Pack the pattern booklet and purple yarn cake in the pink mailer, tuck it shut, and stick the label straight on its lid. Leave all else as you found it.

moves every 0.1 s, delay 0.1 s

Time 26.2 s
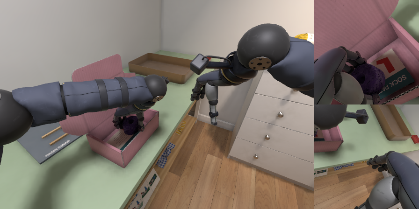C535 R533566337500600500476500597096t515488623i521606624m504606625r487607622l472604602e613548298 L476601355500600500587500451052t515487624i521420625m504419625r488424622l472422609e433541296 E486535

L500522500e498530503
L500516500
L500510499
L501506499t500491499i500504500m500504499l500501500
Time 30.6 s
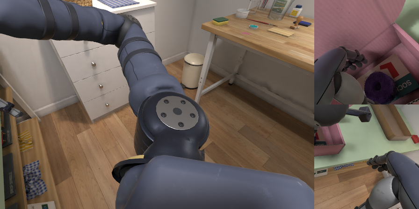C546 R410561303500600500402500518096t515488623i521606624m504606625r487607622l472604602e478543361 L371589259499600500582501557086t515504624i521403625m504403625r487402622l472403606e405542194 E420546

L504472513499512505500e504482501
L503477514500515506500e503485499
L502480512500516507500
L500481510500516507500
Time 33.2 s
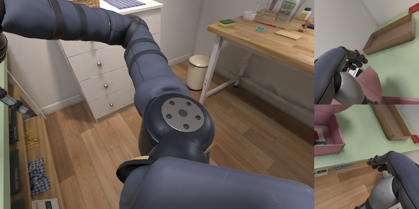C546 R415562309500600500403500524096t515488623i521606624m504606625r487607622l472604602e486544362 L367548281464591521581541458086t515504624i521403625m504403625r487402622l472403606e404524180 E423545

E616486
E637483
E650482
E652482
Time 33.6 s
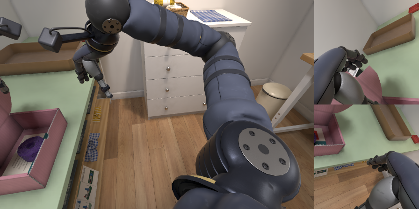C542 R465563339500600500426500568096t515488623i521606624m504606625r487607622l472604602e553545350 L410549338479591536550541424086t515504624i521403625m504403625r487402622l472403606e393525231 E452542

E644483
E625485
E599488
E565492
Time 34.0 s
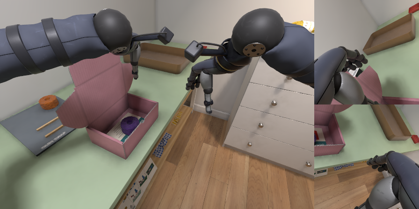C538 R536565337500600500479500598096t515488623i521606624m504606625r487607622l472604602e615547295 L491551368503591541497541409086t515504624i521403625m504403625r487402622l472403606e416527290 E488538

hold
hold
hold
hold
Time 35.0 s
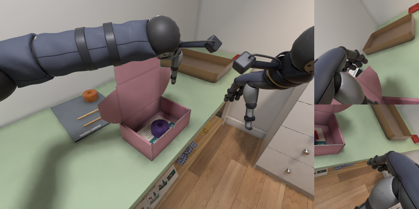C537 R555566329500600500496500600096t515488623i521606624m504606625r487607622l472604602e625547275 L515552367510591540482541411086t515504624i521403625m504403625r487402622l472403606e428528303 E497536

B492500476
L502499499 B489500467
R501499499 B486501459
R501499498 B484501452
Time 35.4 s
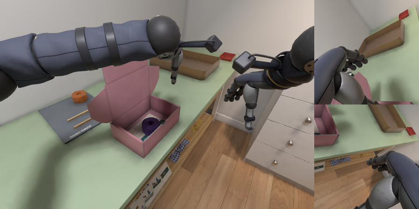C537 R555566329500600500496500600096t515488623i521606624m504606625r487607622l472604602e624547277 L515552367510591540482541411086t515504624i521403625m504403625r487402622l472403606e427527303 E497536

L501500499 B482501447
R501500499 B480501441
B478501435
L501499499 B476502430
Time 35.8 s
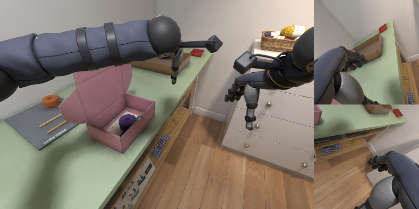C537 R555566329500600500496500600096t515488623i521606624m504606625r487607622l472604602e624547278 L515552367510591540482541411086t515504624i521403625m504403625r487402622l472403606e426528303 E497536

B474502425
B473502422
B472502419
B471503417
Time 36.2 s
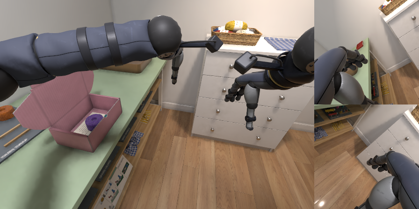C537 R555566329500600500496500600096t515488623i521606624m504606625r487607622l472604602e623548280 L516552367510591540482541411086t515504624i521403625m504403625r487402622l472403606e425528303 E497536

B471503416
B471503418
B471503419
B472503420
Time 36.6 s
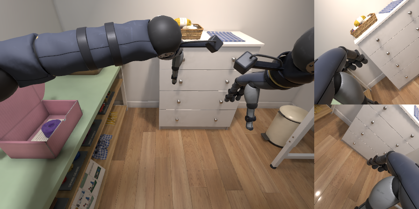C537 R555566329500600500496500600096t515488623i521606624m504606625r487607622l472604602e623548280 L516552367510591540482541411086t515504624i521403625m504403625r487402622l472403606e425528303 E497536

B472503423
B473502427
B475502431
B476502433
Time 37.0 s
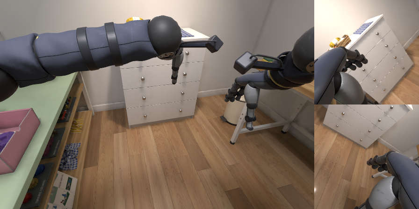C537 R555566329500600500496500600096t515488623i521606624m504606625r487607622l472604602e623548279 L516552367510591540482541411086t515504624i521403625m504403625r487402622l472403606e426528303 E497536

B478502438
B480502445
L499500500 B482502451
B484501457
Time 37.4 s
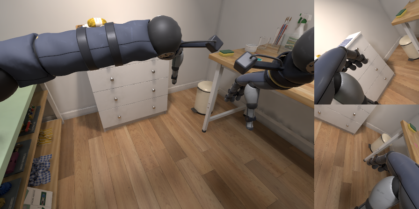C537 R555566329500600500496500600096t515488623i521606624m504606625r487607622l472604602e624548278 L516552367510591540482541411086t515504624i521403625m504403625r487402622l472403606e426528303 E497536

L498500500 B487501464
R498500501 B490501470
B493501477
B495501485
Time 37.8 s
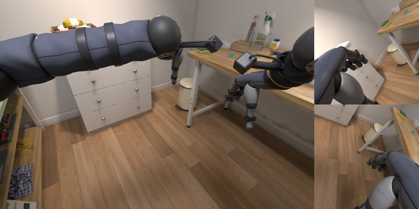C537 R555566329500600500496500600096t515488623i521606624m504606625r487607622l472604602e625548276 L515552367510591540482541411086t515504624i521403625m504403625r487402622l472403606e427528303 E497536

R499500501 L498500501
B502501498
B509501501
B516501501
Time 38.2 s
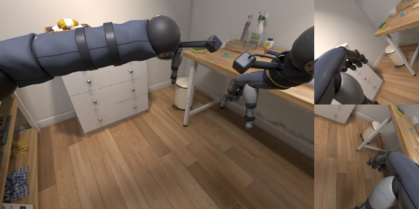C537 R555565329500600500496500600096t515488623i521606624m504606625r487607622l472604602e625548275 L515551368510591540482541411086t515504624i521403625m504403625r487402622l472403606e428528303 E497536

B523501500
B530501499
B537501500
B542500501
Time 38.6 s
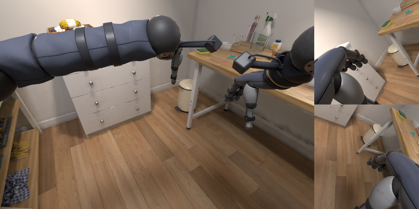C537 R555565329500600500496500600096t515488623i521606624m504606625r487607622l472604602e625547273 L515551368510591540482541411086t515504624i521403625m504403625r487402622l472403606e428528302 E497536

B548500502
L500501501 B553500504
B558500505
B561500506
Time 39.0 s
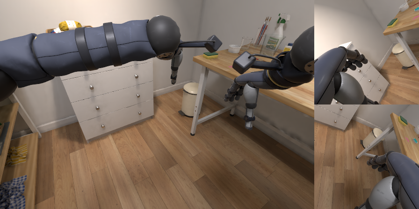C537 R555566329500600500496500600096t515488623i521606624m504606625r487607622l472604602e626547272 L515552368510591540482541411086t515504624i521403625m504403625r487402622l472403606e428528301 E497536

B565500508
B567500509
B569500509
B571500510
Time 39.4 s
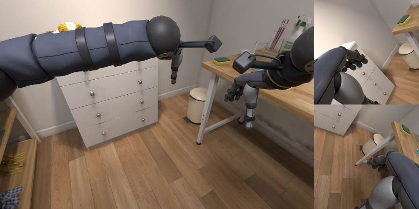C537 R555566329500600500496500600096t515488623i521606624m504606625r487607622l472604602e626547271 L515552367510591540482541411086t515504624i521403625m504403625r487402622l472403606e428528300 E497536

B571500511
B570500511
B569500511
B568500512
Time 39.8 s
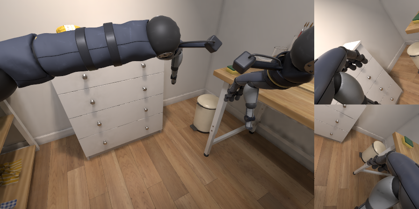C537 R555566329500600500496500600096t515488623i521606624m504606625r487607622l472604602e626547270 L515552367510591540482541411086t515504624i521403625m504403625r487402622l472403606e428528300 E497536

B566500512
B562500511
B558500511
B554500510
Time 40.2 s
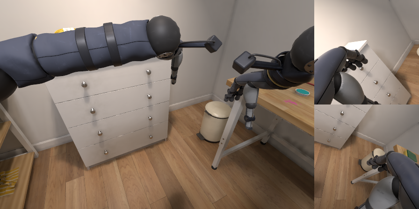C537 R555566329500600500496500600096t515488623i521606624m504606625r487607622l472604602e625547274 L515552367510591540482541411086t515504624i521403625m504403625r487402622l472403606e428528303 E497536

B549500509
B543500508
B537500507
B531500506
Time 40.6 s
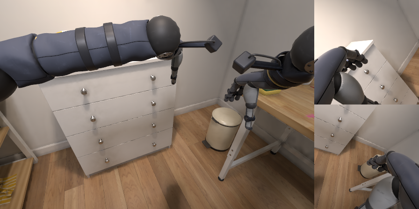C537 R555566329500600500496500600096t515488623i521606624m504606625r487607622l472604602e626547272 L515552367510591540482541411086t515504624i521403625m504403625r487402622l472403606e428528301 E497536

B524500505
B517500503
B510500501
B503500501
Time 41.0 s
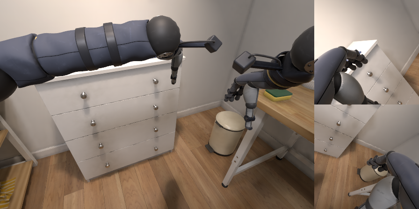C537 R555566329500600500496500600096t515488623i521606624m504606625r487607622l472604602e625547274 L515552367510591540482541411086t515504624i521403625m504403625r487402622l472403606e428528303 E497536

B500500504
B500500510
B500500516
B500500521
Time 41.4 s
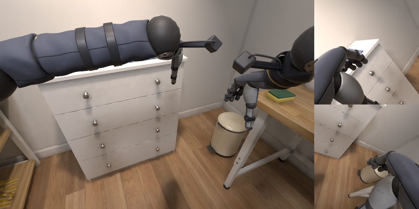C537 R555566329500600500496500600096t515488623i521606624m504606625r487607622l472604602e625548275 L515552368510591540482541411086t515504624i521403625m504403625r487402622l472403606e428528304 E497536

R499500500 L498500500 B500500527
B500500532
B499500538
B499500543
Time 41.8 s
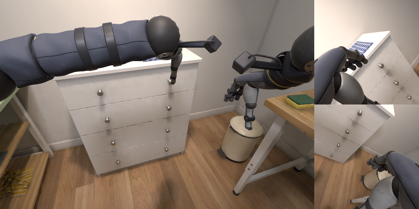C537 R555566329500600500496500600096t515488623i521606624m504606625r487607622l472604602e625547275 L515552367510591540482541411086t515504624i521403625m504403625r487402622l472403606e427528303 E497536

R499500500 L499500500 B500500547
B501500552
B500500557
L499500500500499500500 B500500561
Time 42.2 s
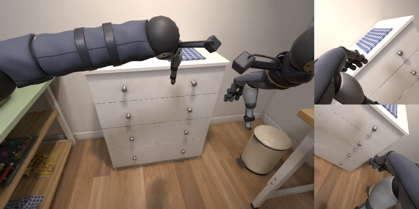C537 R554566329500600500496500600096t515488623i521606624m504606625r487607622l472604602e626547272 L515552367510591540482541411086t515504624i521403625m504403625r487402622l472403606e429528305 E497536

R499499499 B500500564
R499499500 B500500568
B500500571
L499500500 B500500574
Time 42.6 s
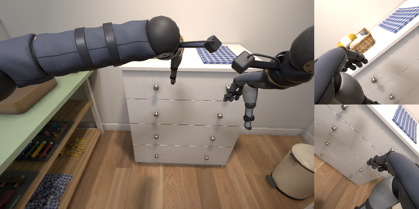C537 R554566329500600500496500600096t515488623i521606624m504606625r487607622l472604602e625547275 L515552367510591540482541411086t515504624i521403625m504403625r487402622l472403606e428528303 E497536

B500500577
B500500580
B500500581
L499499500 B500500582
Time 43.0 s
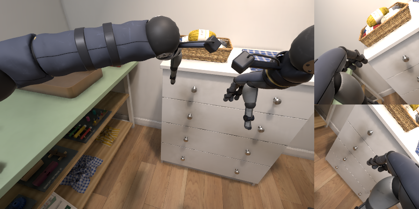C537 R554566329500600500496500600096t515488623i521606624m504606625r487607622l472604602e627547271 L515552367510591540482541411086t515504624i521403625m504403625r487402622l472403606e430528305 E497536

B500500583
B500500585
B500500585
B500500584
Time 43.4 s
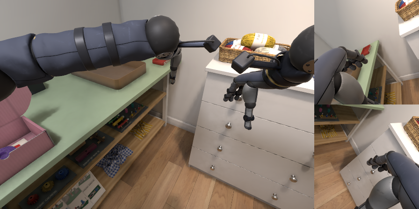C537 R554566329500600500496500600096t515488623i521606624m504606625r487607622l472604602e627547271 L514552368510591540482541411086t515504624i521403625m504403625r487402622l472403606e430528305 E497536

B500500584
B500500583
B500500581
B500500580
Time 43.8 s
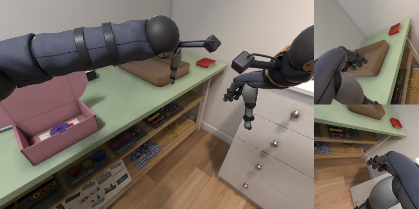C537 R554566329500600500496500600096t515488623i521606624m504606625r487607622l472604602e627547271 L514552368510591540482541411086t515504624i521403625m504403625r487402622l472403606e430528305 E497536

B500500578
B500500575
B500500572
B500500569
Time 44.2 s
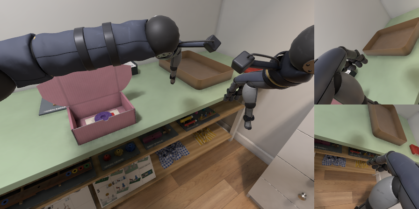C537 R554566329500600500496500600096t515488623i521606624m504606625r487607622l472604602e627547272 L514552368510591540482541411086t515504624i521403625m504403625r487402622l472403606e430528305 E497536

L501500499 B500500565
B500500561
B500500557
B500500553
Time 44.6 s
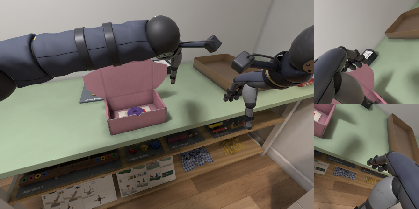C537 R554566329500600500496500600096t515488623i521606624m504606625r487607622l472604602e626547272 L515552367510591540482541411086t515504624i521403625m504403625r487402622l472403606e430528305 E497536

B500500548
B500500543
R501500499 L501500500 B500500538
B500500533
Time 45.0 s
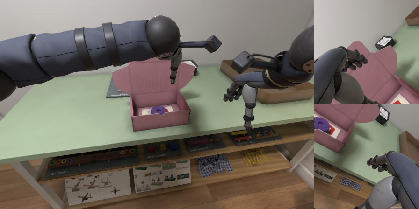C537 R554566329500600500496500600096t515488623i521606624m504606625r487607622l472604602e626547273 L515552367510591540482541411086t515504624i521403625m504403625r487402622l472403606e429528304 E497536

B500500527
B500500521
B500500516
R501500499 L502499500500501500500 B500500511
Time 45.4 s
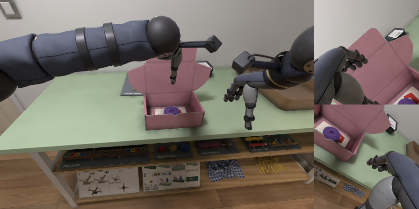C537 R555566329500600500496500600096t515488623i521606624m504606625r487607622l472604602e626547274 L515552368510591540482541411086t515504624i521403625m504403625r487402622l472403606e429528304 E497536

hold
L500500499
hold
L500500500
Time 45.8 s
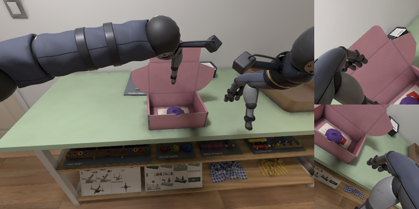C537 R555566329500600500496500600096t515488623i521606624m504606625r487607622l472604602e625547275 L515552367510591540482541411086t515504624i521403625m504403625r487402622l472403606e428528303 E497536

hold
hold
R501499505500501503500
R502499512499502506500
R503498519499504510500
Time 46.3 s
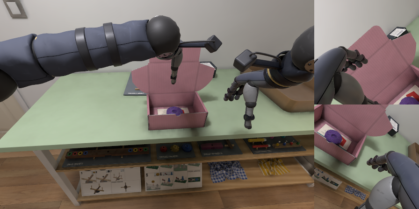C537 R555566330498600500496500600096t515488623i521606624m504606625r487607622l472604602e625548275 L515552368510591540482541411086t515504624i521403625m504403625r487402622l472403606e428528303 E497536

R504498524499506513500
R505498525498507515500
R505498524498507516500
R505498522499507517500
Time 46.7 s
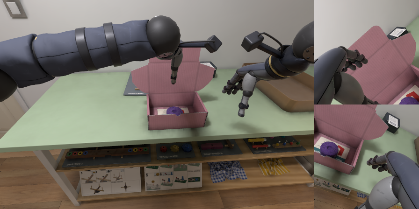C537 R556565340477597498505503600096t515488623i521606624m504606625r487607622l472604602e626550274 L515552367510591540482541411086t515504624i521403625m504403625r487402622l472403606e428528303 E497536

R505498520499507517500
R505499519498508517500
R504500519498508517500
R503499519499507517500
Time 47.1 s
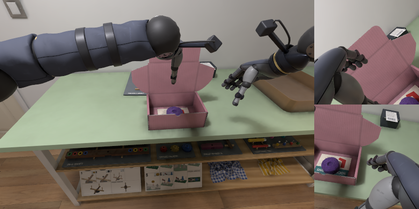C537 R557564349455589499514508599096t515488623i521606624m504606625r487607622l472604602e627554272 L515552368510591540482541411086t515504624i521403625m504403625r487402622l472403606e428528303 E497536

R503499518499507516500
R504500517498507516500
R504500517498507517500
R504500517498508517500e502503497
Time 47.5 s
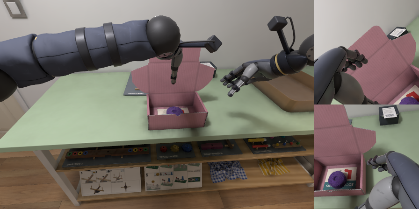C537 R558563358432573503522516596096t515488623i521606624m504606625r487607622l472604602e628557272 L515552368510591540482541411086t515504624i521403625m504403625r487402622l472403606e428528303 E497536

R504500518498508517500
R503499518499507517500
R503500518498507516500
R503500519498507516500
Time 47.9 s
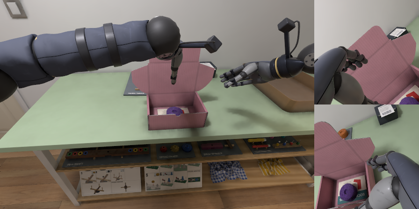C537 R559562366416553510527525593096t515488623i521606624m504606625r487607622l472604602e628559271 L515552368510591540482541411086t515504624i521403625m504403625r487402622l472403606e428528303 E497536

R502500519499507517500
R502501520498508517500
R503500522498508516500
R503500524498507516500
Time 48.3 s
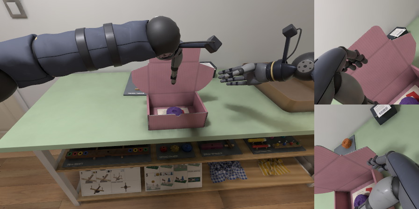C537 R560562376407531519530536589096t515488623i521606624m504606625r487607622l472604602e627563273 L515552368510591540482541411086t515504624i521403625m504403625r487402622l472403606e428528303 E497536

R503500524498506515500
R502500520499505511500
R501499513500504507500
R500499506
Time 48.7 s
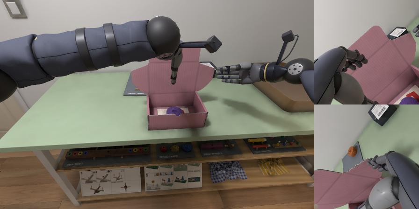C537 R561561385404513526529543585096t515488623i521606624m504606625r487607622l472604602e624566277 L515552367510591540482541411086t515504624i521403625m504403625r487402622l472403606e428528303 E497536

R500499502500500501500
hold
hold
hold
hold
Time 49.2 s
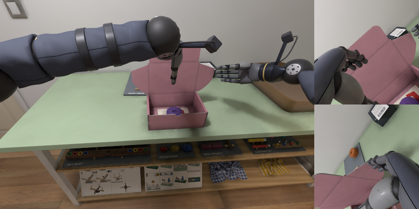C537 R561561386404511527529544585096t515488623i521606624m504606625r487607622l472604602e623567278 L515552368510591540482541411086t515504624i521403625m504403625r487402622l472403606e428528303 E497536

R499499499
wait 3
Lt505497501i500497499m500499500
Lt531480501i501487496m500491500r500496499
Lt554452488i503473488m500475497r499485497l497493497
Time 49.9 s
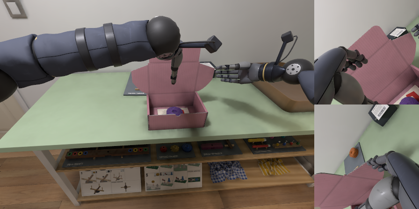C537 R561560386404511527529544585096t515488623i521606624m504606625r487607622l472604602e623567278 L515552368510591540482541411086t516504624i521403625m504403625r487402622l472403606e428528303 E497536

Lt552427469i505465480m500455484r497473491l493485491
Lt520417454i505468478m500460482r496465484l490479484
Lt488434459i503481485m500471481r497474485l491482484
Lt478463477i501491491r498486490
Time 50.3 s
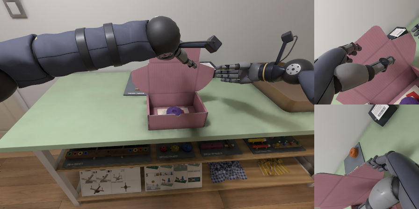C537 R561560386404511527529544585096t515488623i521606624m504606625r487607622l472604602e623567278 L515552368510591540482541411055t579433597i526366607m504360613r485375613l466390599e428528303 E497536

Lm500494494r499491491l497494493
Lt493496499i500498497r499493493
Rt505503501i500503499 Ll499496496
Rt534524502i501513494m500508499r500503499
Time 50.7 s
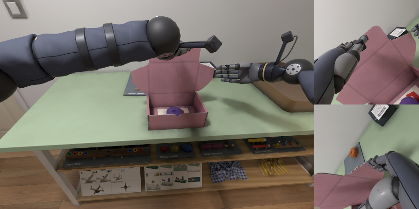C537 R561560386404511527529544585096t515488623i521606624m504606625r487607622l472604602e623567278 L515552368510591540482541411029t558397574i526359600m504347603r483359601l461382591e428528303 E497536

Rt557554489i503522488m500522494r499512496l498504497
Rt553580469i505532477m500535486r497525488l494507495 Ll499498497
Rt516589453i505526479m500532484r496528484l491513489 Lt501501500l499498497
Rt486567461m501522486r497520486l490516486
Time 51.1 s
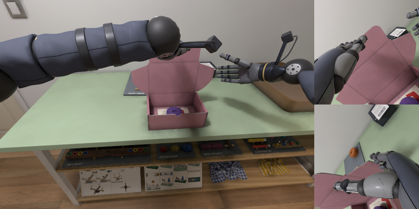C537 R561560386404511527529544585085t562521621i523621617m504621622r487614619l471605602e623567278 L515552368510591540482541411028t556396574i526359600m504347602r482355598l461379588e428528303 E497536

Rt477536479i501504495m501513489r498510491l494511489 Lt499500500l500498497
Ri500503496r499506493 Lt499500500
Rt492504498r499506493l499503496
Rt496502500i500501498l499502498 L500500503
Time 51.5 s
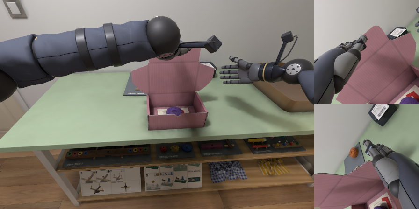C537 R561560386404511527529544585030t559602576i527642599m505652603r483640602l462618591e623567278 L515552368510591540482541411028t555396574i526359600m504347602r482355598l461379588e428528303 E497536

Rt498501500l498505494 L499501510
Rt500501500 L499502520500499500500
Rl499503496 L498503530
Rt501500499 L498505533500499500500
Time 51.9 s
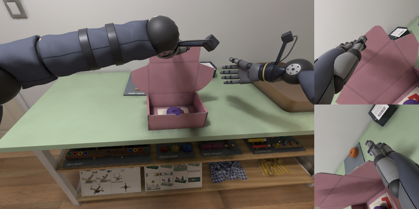C537 R561560386404511527529544585029t556604575i527643597m505653603r483645597l460621588e623567278 L515552372510591540482541411028t555396574i526359600m504347602r482355598l461379588e429529304 E497536

Rt499501500 L497507530
Rt501500500 L498509518501499500500
Rt501500500 L499510504e501502501
L501512493r500501500
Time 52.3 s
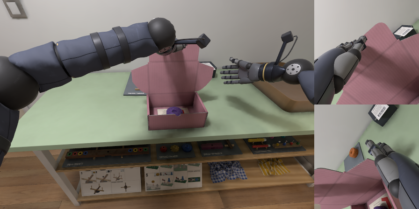C537 R561560386404511527529544585029t556604574i527643597m505653603r483645597l460621588e623567278 L514555384509591540483541410029t555396574i527359600m504346601r483354597l461379588e434533306 E497536

Rt501500500 L501513488i500497496m501502502r500502502
Rt499500500 L501516488i500498496m501503504r500504504
L501519490i500498496m501504505r500503504
Rt498501500 L501522490i500499497m501506508
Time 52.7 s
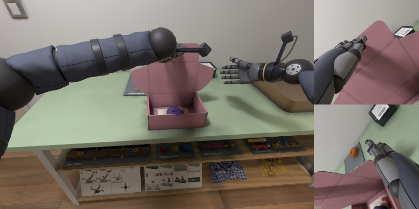C537 R561560386404511527529544585030t557603574i527643597m505653603r483645597l460621588e623567278 L515557381510590543484545412032t555396574i527356597m504342596r482350591l461379588e431533306 E497536

L501524489i500503501r500506508
L501526488i500503502m501509512r500508511
L501529486i501502500r499510513
Rt501499500 L501533483491499501500i500504503r499511515e499505501
